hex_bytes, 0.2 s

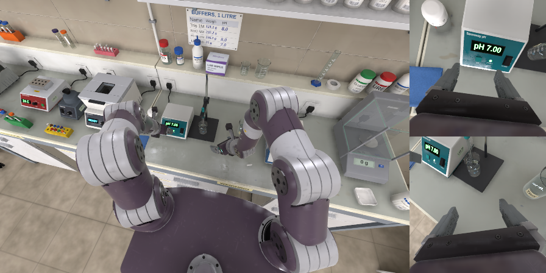R 83 749 423, -31 79 54, 87 0 50, 94. L -227 783 528, 10 88 47, 98 0 -22, 79. Camera 883, 0 85 53, 100 0 0

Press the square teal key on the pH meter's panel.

7FD7FE7FB8008008000007AF7FD63F80178D7FE000
